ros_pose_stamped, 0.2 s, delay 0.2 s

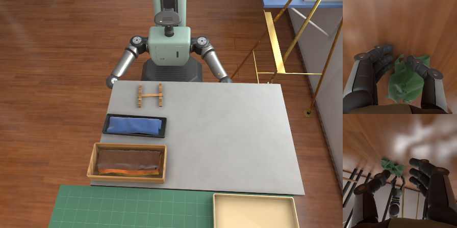R 588 -19 93, 24 62 -75, -95 0 -31, 40, tips 0 -30 145, 23 28 146, 0 28 147, -23 28 147. L 637 351 23, 12 -3 -99, 99 -1 12, 28, tips 0 24 145, 23 -22 147, 0 -22 146, -23 -22 146. Base. Camera 1513 134 1870, -54 -6 -84, -5 100 -4
right_pose: {position: {x: 0.5875, y: -0.0192, z: 0.0928}, orientation: {x: -0.696, y: 0.623, z: 0.126, w: 0.333}}
right_gripper: {position: 0.0404}
right_thumb: {thumb_x: 0.0000, thumb_y: -0.0298, thumb_z: 0.1445}
right_index: {index_x: 0.0230, index_y: 0.0281, index_z: 0.1463}
right_middle: {middle_x: 0.0000, middle_y: 0.0282, middle_z: 0.1466}
right_ring: {ring_x: -0.0230, ring_y: 0.0280, ring_z: 0.1466}
left_pose: {position: {x: 0.6372, y: 0.3510, z: 0.0233}, orientation: {x: 0.712, y: 0.700, z: 0.033, w: 0.050}}
left_gripper: {position: 0.0282}
left_thumb: {thumb_x: 0.0000, thumb_y: 0.0238, thumb_z: 0.1447}
left_index: {index_x: 0.0230, index_y: -0.0225, index_z: 0.1466}
left_middle: {middle_x: 0.0000, middle_y: -0.0221, middle_z: 0.1464}
left_ring: {ring_x: -0.0230, ring_y: -0.0225, ring_z: 0.1465}
base: {forward: 0.0000, left: 0.0000, turn_left: 0.000}

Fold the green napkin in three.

right_pose: {position: {x: 0.5875, y: -0.0193, z: 0.0927}, orientation: {x: -0.696, y: 0.623, z: 0.127, w: 0.334}}
right_gripper: {position: 0.0409}
right_thumb: {thumb_x: 0.0000, thumb_y: -0.0304, thumb_z: 0.1445}
right_index: {index_x: 0.0230, index_y: 0.0279, index_z: 0.1464}
right_middle: {middle_x: 0.0000, middle_y: 0.0285, middle_z: 0.1467}
right_ring: {ring_x: -0.0230, ring_y: 0.0279, ring_z: 0.1467}
left_pose: {position: {x: 0.6368, y: 0.3476, z: 0.0216}, orientation: {x: 0.712, y: 0.700, z: 0.033, w: 0.050}}
left_gripper: {position: 0.0184}
left_thumb: {thumb_x: 0.0000, thumb_y: 0.0188, thumb_z: 0.1447}
left_index: {index_x: 0.0230, index_y: -0.0175, index_z: 0.1466}
left_middle: {middle_x: 0.0000, middle_y: -0.0171, middle_z: 0.1464}
left_ring: {ring_x: -0.0230, ring_y: -0.0175, ring_z: 0.1464}
base: {forward: 0.0001, left: 0.0002, turn_left: 0.000}
